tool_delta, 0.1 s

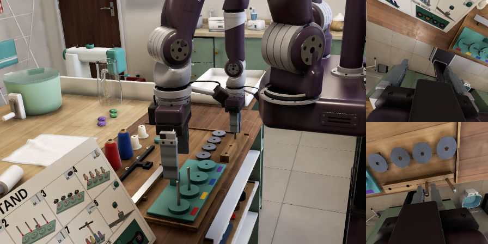R 162 570 1329, 1 100 -1, 36 0 93, 22. L -29 367 707, 0 100 1, 19 -1 98, 94. Base. Camera 650, -2 38 93, 100 4 0

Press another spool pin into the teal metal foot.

R499500507500500500500 L500500500 B500500500
